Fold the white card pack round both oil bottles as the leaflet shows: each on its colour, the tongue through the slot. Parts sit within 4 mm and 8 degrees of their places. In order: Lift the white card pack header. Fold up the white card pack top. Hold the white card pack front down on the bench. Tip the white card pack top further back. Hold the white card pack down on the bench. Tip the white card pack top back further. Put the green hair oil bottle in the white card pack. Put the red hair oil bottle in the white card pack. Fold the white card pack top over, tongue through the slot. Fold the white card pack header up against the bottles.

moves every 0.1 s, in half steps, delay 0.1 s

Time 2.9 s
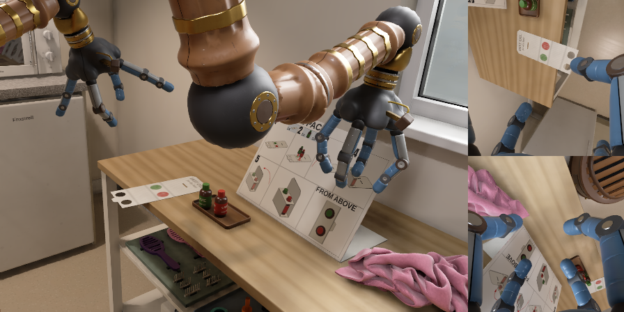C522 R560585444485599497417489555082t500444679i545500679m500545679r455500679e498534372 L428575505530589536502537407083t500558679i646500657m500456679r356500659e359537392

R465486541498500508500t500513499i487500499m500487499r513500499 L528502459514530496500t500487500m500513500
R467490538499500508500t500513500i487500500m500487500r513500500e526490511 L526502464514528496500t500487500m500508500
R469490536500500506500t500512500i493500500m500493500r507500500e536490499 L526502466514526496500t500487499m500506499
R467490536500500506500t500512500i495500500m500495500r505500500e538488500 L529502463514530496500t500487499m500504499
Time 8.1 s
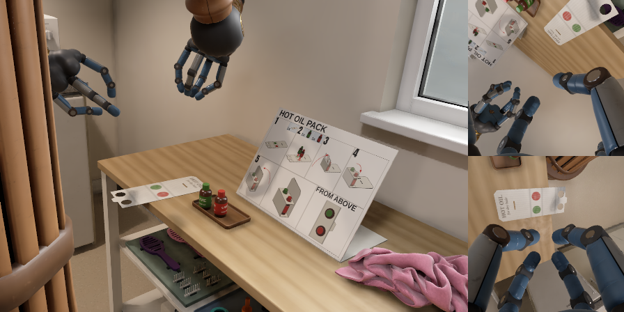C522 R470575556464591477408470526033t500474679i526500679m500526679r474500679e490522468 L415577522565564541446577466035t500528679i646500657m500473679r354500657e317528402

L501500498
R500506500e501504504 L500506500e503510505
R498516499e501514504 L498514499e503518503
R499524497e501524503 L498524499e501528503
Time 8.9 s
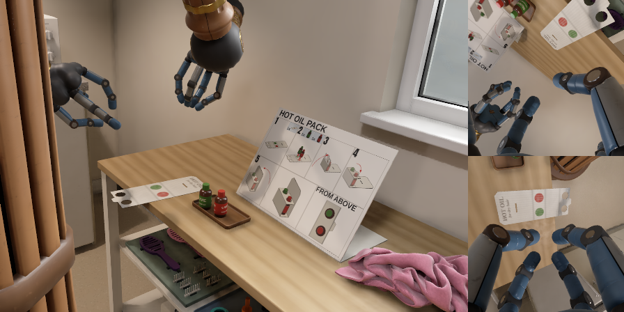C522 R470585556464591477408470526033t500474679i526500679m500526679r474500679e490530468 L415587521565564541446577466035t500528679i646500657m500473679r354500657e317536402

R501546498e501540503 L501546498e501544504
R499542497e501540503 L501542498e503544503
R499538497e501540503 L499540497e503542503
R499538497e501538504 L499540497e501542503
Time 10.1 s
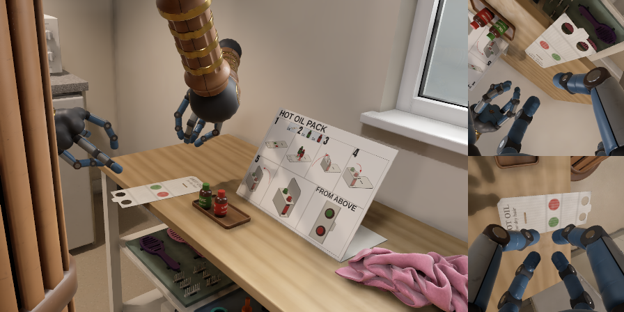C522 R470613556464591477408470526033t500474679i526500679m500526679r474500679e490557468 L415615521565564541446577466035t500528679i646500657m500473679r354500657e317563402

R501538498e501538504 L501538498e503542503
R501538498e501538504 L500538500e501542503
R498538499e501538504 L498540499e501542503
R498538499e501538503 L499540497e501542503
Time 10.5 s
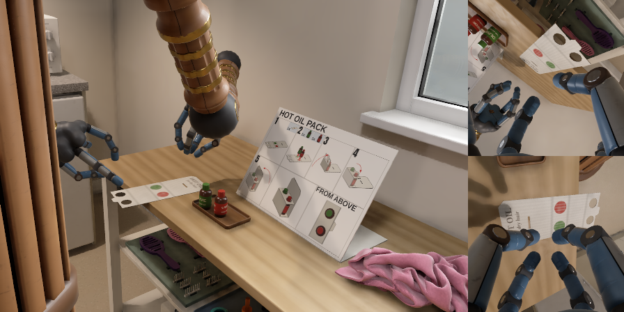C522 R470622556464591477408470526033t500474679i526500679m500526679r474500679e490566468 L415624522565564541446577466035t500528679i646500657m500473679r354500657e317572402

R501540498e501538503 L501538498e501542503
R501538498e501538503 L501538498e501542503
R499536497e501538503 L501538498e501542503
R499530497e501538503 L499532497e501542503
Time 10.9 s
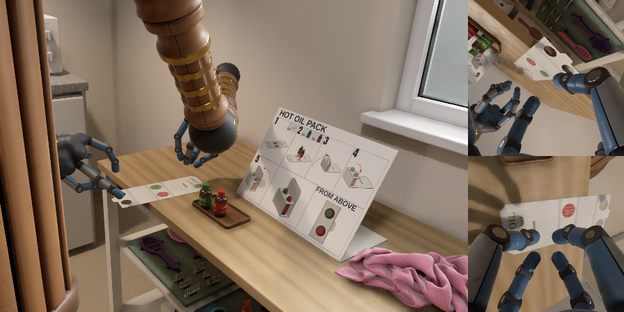C522 R470631556464591477408470526033t500474679i526500679m500526679r474500679e490575468 L415633521565564541446577466035t500528679i646500657m500473679r354500657e317581403

R501522498e501534504 L499522497e502538501
R501514498e501520504 L499512497e503524503
L501504498
hold
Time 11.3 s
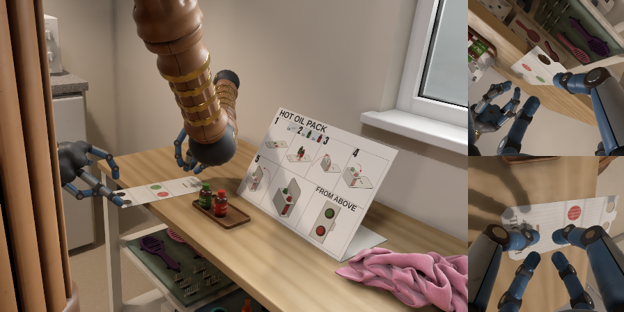C522 R470635556464591478408470526033t500474679i526500679m500526679r474500679e490582468 L415637521565564541446577466035t500528679i646500657m500473679r354500657e317589402

hold
hold
R496512501 L501514503
R494526504500498500500 L503530505500498500500
R495534503 L505542504
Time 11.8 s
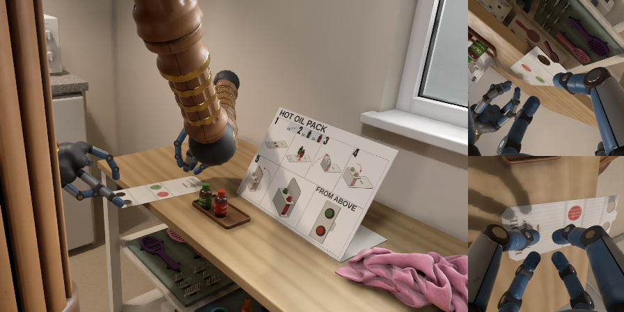C522 R470636556464591477408470526033t500474679i526500679m500526679r474500679e490582468 L415639522565564541446577466035t500528679i646500657m500473679r354500657e317589403

R498534499 L505546504
R499530497 L509538505
R501524496 L511526506
R501516498 L513512506
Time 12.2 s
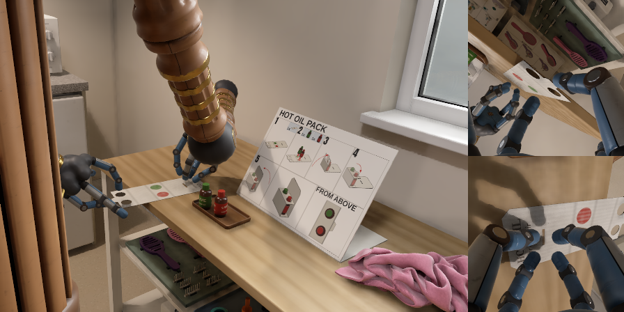C522 R469644557464590477408470525033t500474679i526500679m500526679r474500679e489582469 L416648523565564541446577465035t500528679i646500657m500473679r354500657e318590405

R501508498 L513502506
R501504498 L509490505
R499504497 L506482502
L503474499
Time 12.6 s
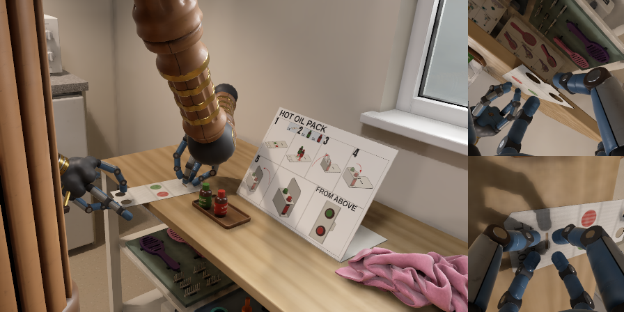C522 R469646557464591477408470525031t500475678i526500679m500526679r474500679e489582469 L419649525565564541446577465035t500528679i646500657m500473679r354500657e320591407

L502466501
Rt500498501 L507448504
L515430511
Rt500497501 L526418517
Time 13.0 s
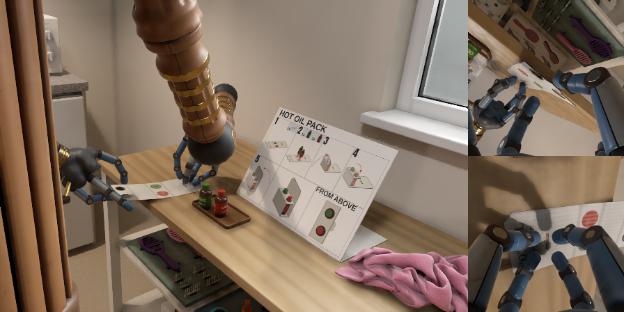C522 R469646557465591477408470525031t500476678i526500679m500526679r474500679e489582469 L420641525564564541446577465035t500528679i646500657m500473679r354500657e321591407

L535416522
L546420528
L556424535
Rt500497502 L563432539
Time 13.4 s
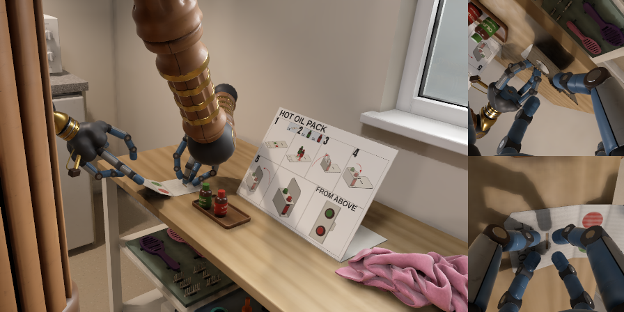C522 R469646557465591477408470525031t500475678i526500679m500526679r474500679e489582469 L427623530564564541446577465035t500528679i646500657m500473679r354500657e327595414

L565444540
Rt500496502 L563458538
L558470536
L548482528
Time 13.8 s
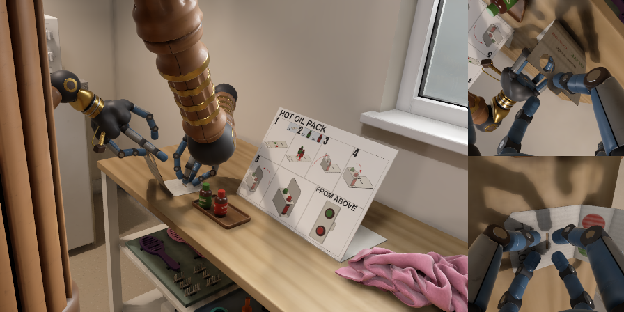C522 R469646557465591477408470525031t500476678i526500679m500526679r474500679e489582469 L442611539564564541446576465035t500528679i646500657m500473679r354500657e339599430

Rt500495502 L532490519
L504496501
L480504485
L458512474
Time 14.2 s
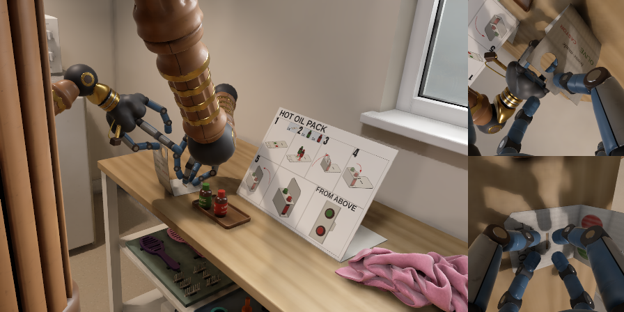C522 R469646557465591477408470525031t500475678i526500679m500526679r475500679e489582469 L448608544564565541446576465035t500528679i646500657m500473679r354500657e344600437

Rt500495503 L446520466
L441528462
Rt500494503 L439538461
L444546465
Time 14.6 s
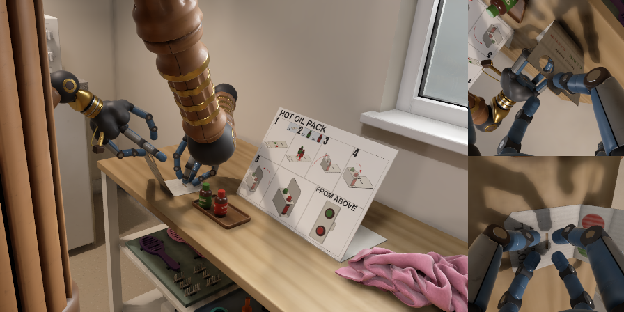C522 R469646557465591477408470525031t500475679i526500679m500526679r474500679e489582469 L438613537564564541446576465035t500528679i646500657m500473679r354500657e336598426

R499502497 L453550470
R495488496 L464550476
R490468492 L469550479
R478450484499500502500t500500499 L473550481
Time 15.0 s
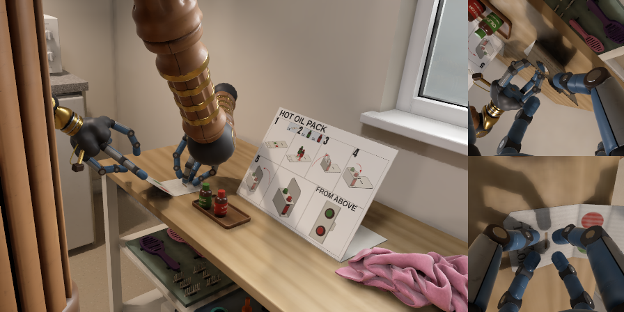C522 R469645557464591477408470525035t500471680i526500679m500526679r474500679e489582469 L427623530565564541446577465035t500528679i646500657m500473679r354500657e327595414

R466440476499500504500t500504498 L475554481
R449452464495500509500e504506489 L478560482
R434472457489500515500t500503499e517502487 L481562487
R431494454487498519500e505506485 L488544492
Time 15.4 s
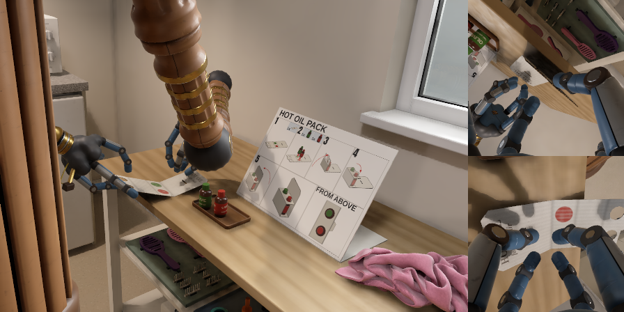C522 R461634552462589476409468526034t500473679i526500679m500526679r474500679e488585465 L422636527565564541446577465035t500528679i646500657m500473679r354500657e323592408

R427510453487498521500 L495522496
R428524451487500521500 L499510497
R433532455487500521500 L499504497
R445536463487500519500
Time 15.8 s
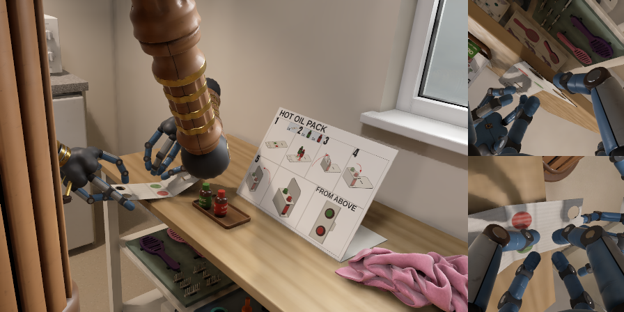C522 R445635541450581468414458529032t500474679i526500679m500526679r474500679e486588460 L420643526565564541446577465035t500528679i646500657m500473679r354500657e321591407

R462536475491500516500
R478532484494500513500
R490524491496500507500 L502498501
R497516495 L504498501
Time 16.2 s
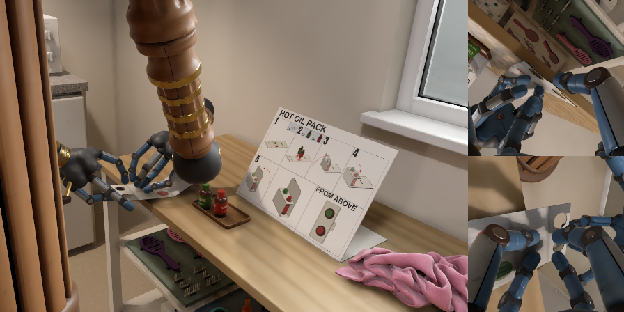C522 R435643535441571462419450532032t500474679i526500679m500526679r474500679e483589458 L420643526564564541446577465035t500528679i646500657m500473679r354500657e321591407

R499510497
hold
Rt500498501 L501498498
hold
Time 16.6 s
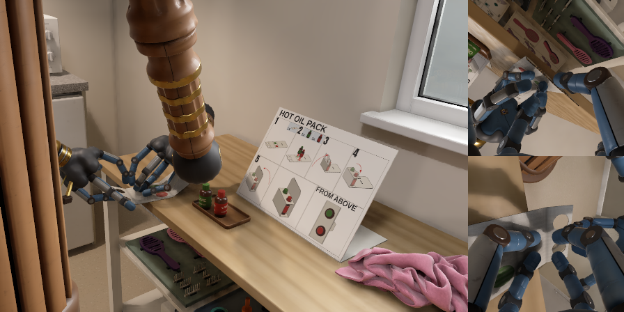C522 R435645535440571461420450532031t500476678i526500679m500526679r475501679e483589458 L421643526564564541446577465036t500529679i646500657m500473679r354500657e322592408

hold
Rt500497501 Lt500498499
L501496498
R496502499 L503488503
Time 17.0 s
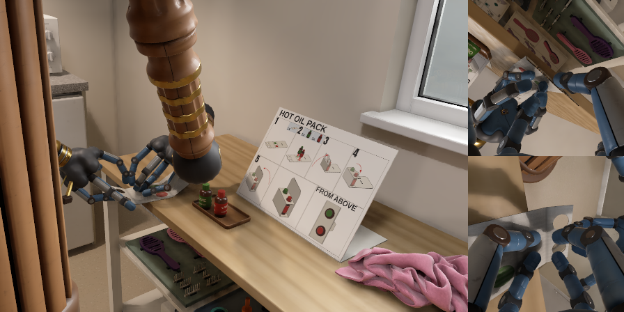C522 R435645535441571462420450532031t500476678i526500679m500526679r475501679e482589458 L421643526564564541446577465036t500529679i646500657m500473679r354500657e322592408

R494502498t500497502r499499501 L506478506
R494500498 L511474510
Rt500496502 L519474513t500498499
R497502497r498499500 L522478511
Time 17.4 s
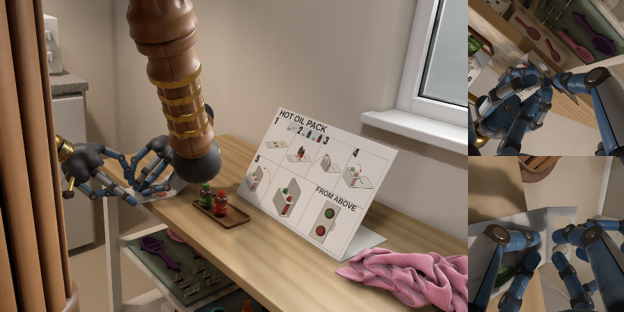C522 R435645535441571462420450532031t500475679i526500679m500526679r475500679e482589458 L422639528565564541446577465036t500528679i646500657m500473679r354500657e323592409

L522482511
L516488509
L510494503
Rt500496502 L501500498
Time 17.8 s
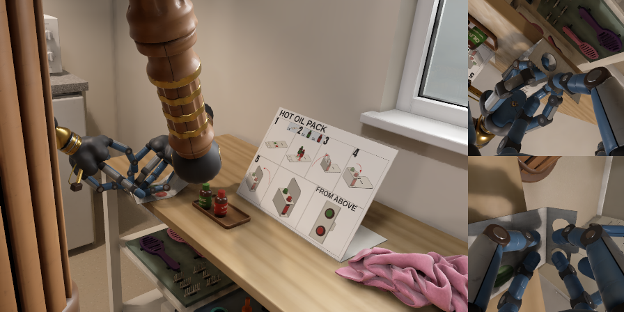C522 R435645535441571462420450532031t500475678i526500679m500526679r474500678e482589458 L426635530564564541446577465035t500528679i646500657m500473679r354500657e326594413

L490504492
L482510486
L476518482
Rt500495502 L476524484
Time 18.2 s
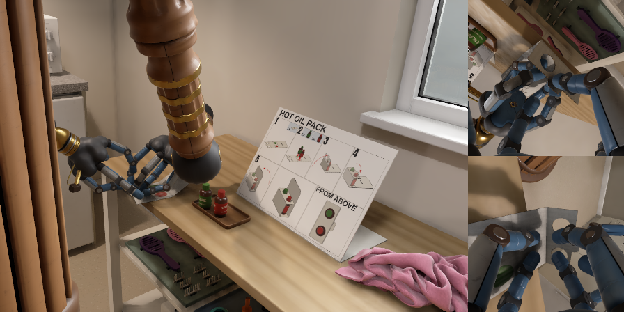C522 R435645535441571462420450532031t500475679i526500679m500526679r474500678e482589458 L425636529564564541446577465034t500527678i646500657m500473679r354500657e325594411

R499500497 L479524487t500501500
R501492498501502498500r499500501 L490520492
R506482502503502497500 L500512500t500501501
R522476511504500495500t500499501r501501500 L508504502
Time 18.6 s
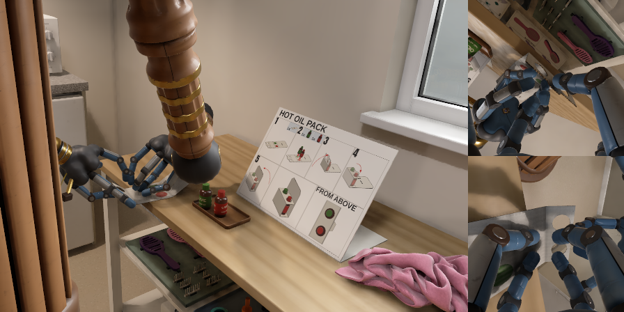C522 R435645535441571462420451533034t500472680i526500679m500526679r473499679e482589458 L421642527565564541446577465035t500527678i646500657m500473679r354500657e322592408

R537478523504500493500t500503499 L508502502
R544494527505500491500 L508502502
R543508524508498490500 L506500502
R530516516507498492500t500501499 L502498501
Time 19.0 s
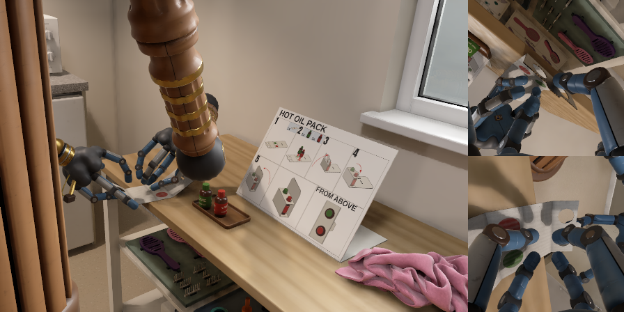C522 R442641540444575465417454531034t500473680i526500679m500526679r474500679e485588460 L422642528565564541446577465035t500528679i646500657m500473679r354500657e323593409

R516518507504500495500
R508514502
R502508501 L500496500
L509486505
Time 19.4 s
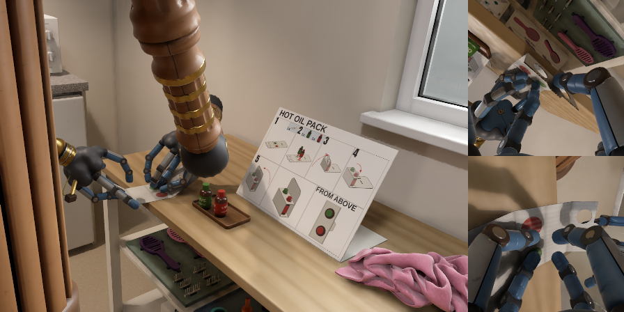C522 R446645543448578466415456530032t500474678i526500679m500526679r474500679e486587462 L423642528564564541446577465035t500528679i646500657m500473679r354500657e323593410

Rt500499501 L516472509
L523464512
Rt500498502r500499500 L527460515
L529458516
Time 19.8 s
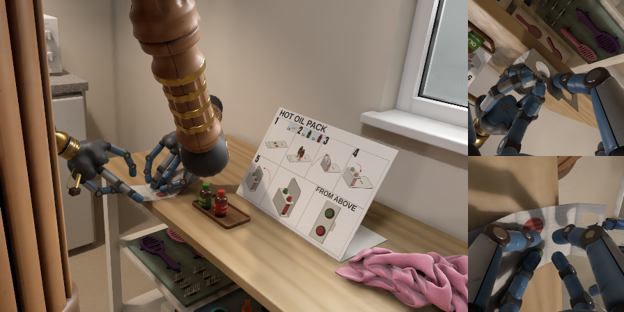C522 R447646543448579467415456530030t500476678i526500679m500526679r474501679e486586462 L426637530564564541446577465035t500528679i646500657m500473679r354500657e325594412

Rt500497502 L530462516
Rt500496502 L532468519
L533474521t500500499
L530480518
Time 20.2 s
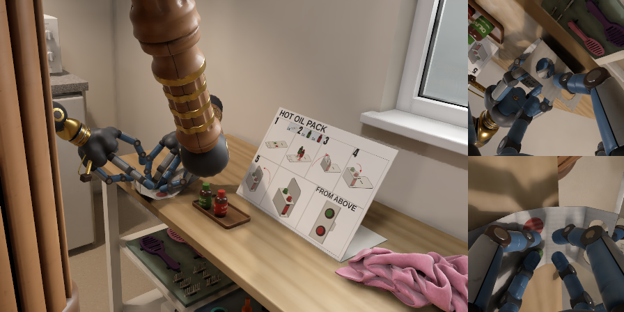C522 R447645543448579467415456530030t500476678i526500679m500526679r474500679e486586462 L432629534564564541446577465035t500528679i646500657m500473679r354500657e330596418

Rt500495502 L527486515
L520490511
Rt500494502 L511496506
L497500497
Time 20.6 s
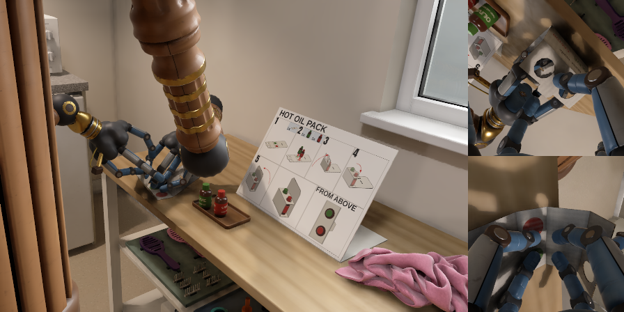C522 R447645543448579467415456530030t500476678i526500679m500526679r474500679e486586462 L438626538564564541446576465035t500528678i646500657m500473679r354500657e334598424

Rt500494502 L485504489t500500501
Rt500494502 L471512480
R499502497 L462518475
Rt500494503 L457526471
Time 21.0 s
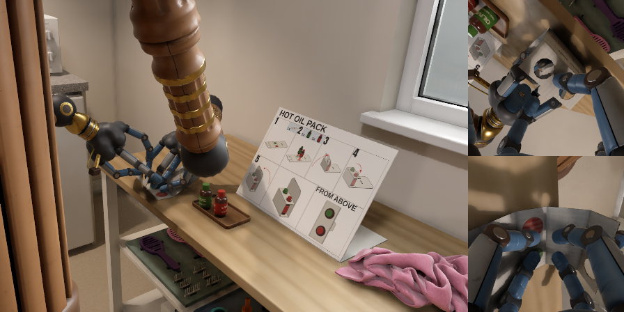C522 R446645543448579467415456530031t500475678i526500679m500526679r474500679e486586462 L435627536564564541446576465035t500527679i646500657m500473679r354500657e332597421

L460532474
R499498497t500493503 L469532479
R499492497 L479524487
R503482499 L490516492
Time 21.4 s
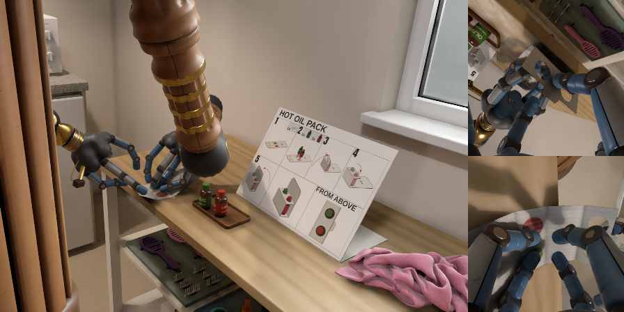C522 R446645543448579467415456530032t500475679i526500679m500526679r474500679e486586462 L427634531565564541446577465035t500528679i646500657m500473679r354500657e327594413

R504476501 L497508495
R502484501t500503499
R501494498t500505498
Rt500505498
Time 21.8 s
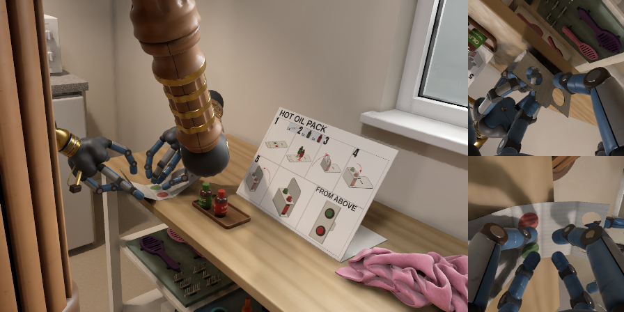C522 R447642543448579467415456530037t500469681i526500679m500526679r474500679e487586462 L426636530565564541446577465035t500528679i646500657m500473679r354500657e325594412

hold
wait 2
R500498500
hold
R498498499
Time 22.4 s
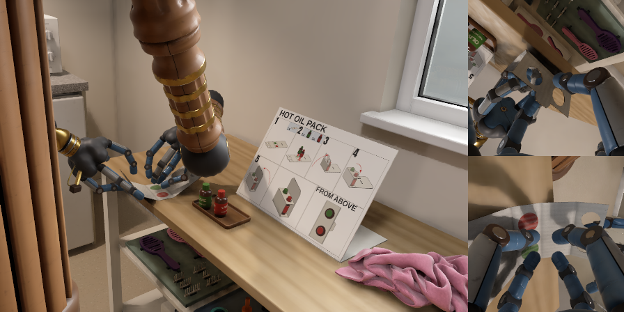C522 R447642543448579467415456530032t500474679i526500679m500526679r474500679e487586462 L426636530564564541446577465035t500528679i646500657m500473679r354500657e325594412

hold
hold
hold
R503488499501500496500t500495500i506500500m500506500r494500500 L497494497
R504476499505500491500t500490500i510500500m500510500r490500500 L492488493499502502500
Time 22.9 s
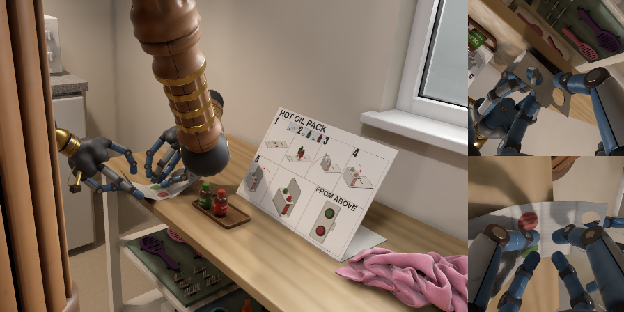C522 R447641543448579467415456530033t500474679i526500679m500526679r474500679e487586462 L426636530564564541446577465035t500528679i646500657m500473679r354500657e325594412

R511456497511500485500 L485480489
R521442494513500479500t500495500e522504484 L482476486499500504500
R528446486513500481500e545496483 L480482483
R532460479509500484500e554492482 L483488486497500501500
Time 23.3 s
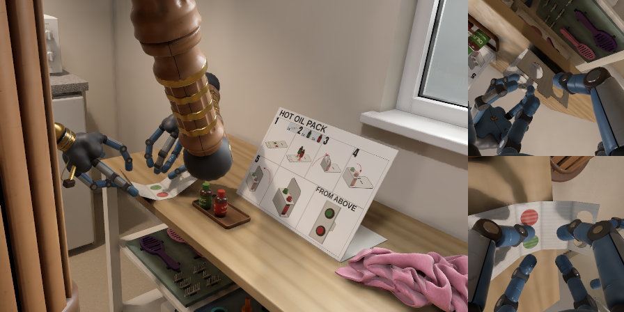C522 R451632543459587474410465526051t500464679i535500679m500535679r465500679e488587459 L422632527563566540444575465035t500528679i646500657m500473679r354500657e324593410

R533466477506500487500e556490483 L483492488
R533468475506500487500e556490483 L483494488499500502500
R540470467507500485500e559488473 L479500487
R549472459509500484500e564488464 L477506486499502502500
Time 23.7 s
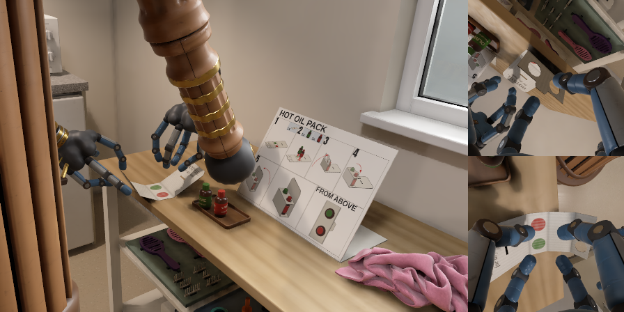C522 R459624538469593481407474525052t500464679i536500679m500536679r465500679e500586454 L418631525563567540443574464035t500528679i646500657m500473679r354500657e322592407

R555476455510500482500e562488459 L478510484
R560486450511500480500e552492450 L485520489499500502500
R565494448511500480500e545496441 L491530495499500504500
R563502449511500478500e550490438 L497536497497500503500
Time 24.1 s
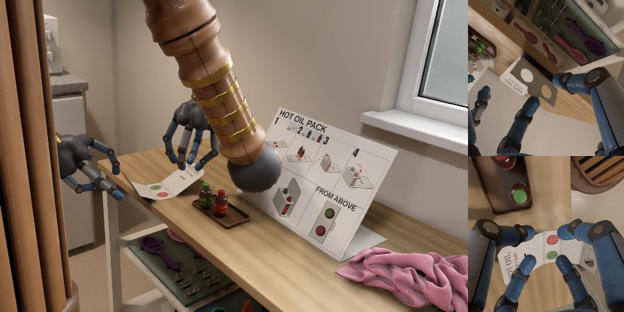C522 R472620528483598490404485523052t500464679i536500679m500536679r465500679e512585443 L414635522562568539442573464035t500528679i646500657m500473679r354500657e320590404

R557508453513500475500e567476444 L501536498497500503500
R543508464511500478500e566468459 L500528500
R527506475506500487500e545474477 L500518500499500502500
R514502488e523486493 L498508499499500502500
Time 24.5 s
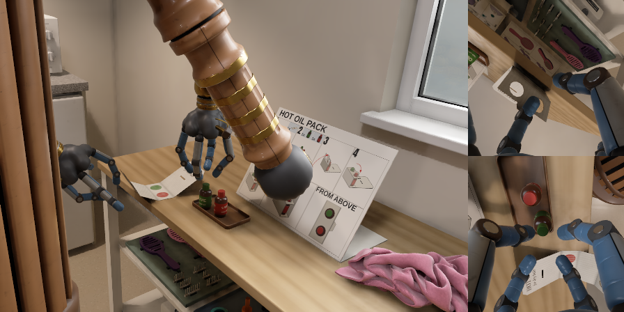C522 R483622520498600500403498523052t500464679i536500679m500536679r465500679e525581430 L414642522561570537440571463035t500528679i646500657m500473679r354500657e320591405

Re508494502
hold
hold
hold
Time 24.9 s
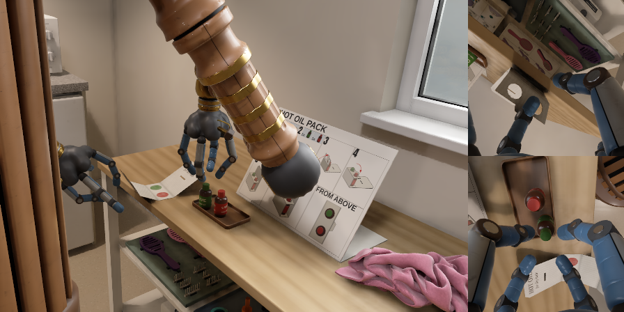C522 R485623519499600500403499523052t500464679i536500679m500536679r465500679e528579428 L414643522560571537440571463035t500528679i646500657m500473679r354500657e320591405

hold
R499498497501500498500
hold
hold
R498510499t500501500i498500500m500498500r501500500e506494500
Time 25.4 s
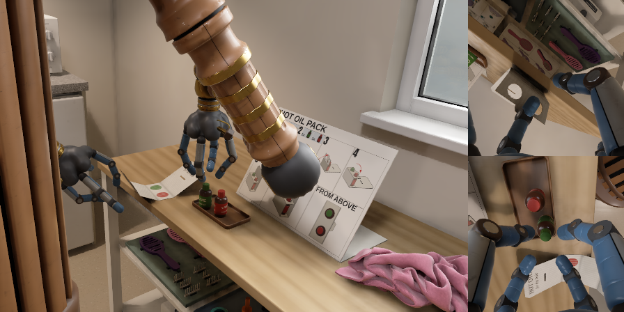C522 R485622519500600500403500523052t500464679i536500679m500536679r465500679e528579428 L414643522560571537440571463035t500528679i646500657m500473679r354500657e320591405

R500524500t500505500i494500500m500494500r505500500e515488501
R501532498e525482502
R501534498t500505500i494500500m500494500r505500500e530478504
R500528500t500505500i494500500m500494500r505500500e526478504 L498498499
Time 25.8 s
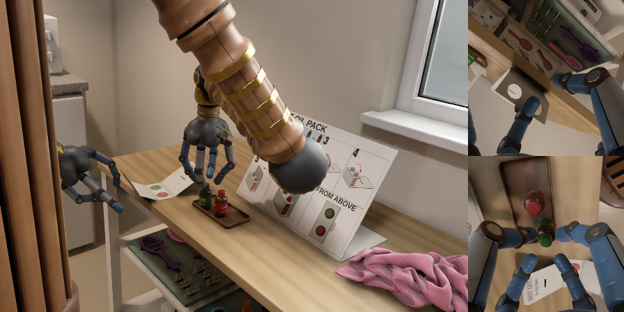C522 R485628519500600500403500523043t500469679i531500679m500531679r469500679e531577428 L414643522560571537440571463035t500528679i646500657m500473679r354500657e320591405

R498522499t500505500i494500500m500494500r505500500e518484504
R499514497t500505500i494500500m500494500r505500500e510492501
R499506497t500505500i494500500m500494500r506500500
Rt500505500i494500500m500494500r506500500
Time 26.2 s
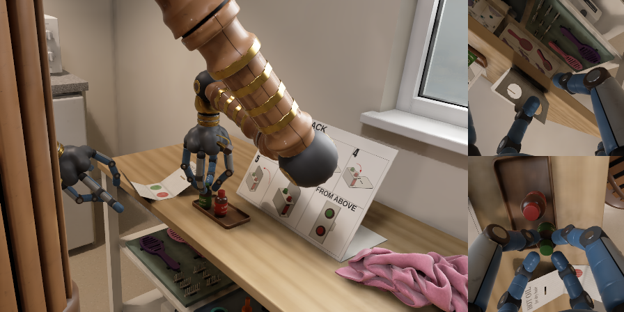C522 R485633519500600500403500523030t500475679i524500679m500524679r474500679e535573429 L414643522560571537440571463035t500528679i646500657m500473679r354500657e320591405

Rt500505500i494500500m500494500r506500500
Rt500505500i493500499m500493499r506500499
Rt500505500i493500499m500493499r506500499
Rt500505500i496500499m500496499r506500500
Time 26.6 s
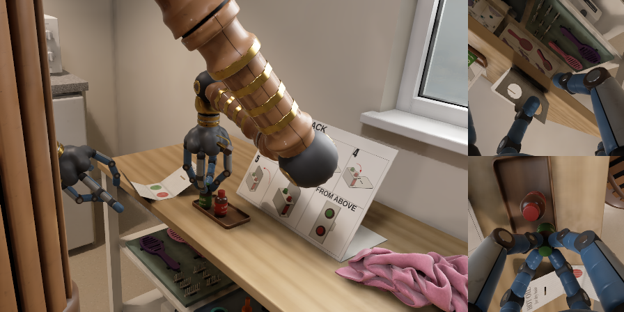C522 R485633519500600500403500523018t500481679i518500680m500518680r481500679e535573429 L414643522560571537440571463035t500528679i646500657m500473679r354500657e320591405

Rt500502498i495500497m500495497r504500498
Rt500505496i491500494m500491494r508500495
Rt500507495i488500493m500488493r510500493
R498498499t500506497i491500495m500491495r508501495
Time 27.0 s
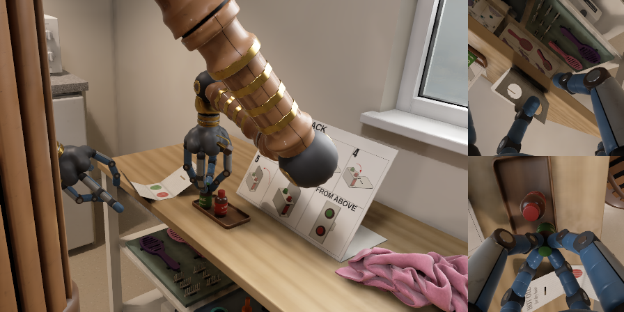C522 R485633519500600500403500523015t500482679i517500679m500517679r482499679e535573429 L414643522560571537440571463035t500528679i646500657m500473679r354500657e320591405

R498488499
R498476499
R493458502e512484521
R482444511e531460546
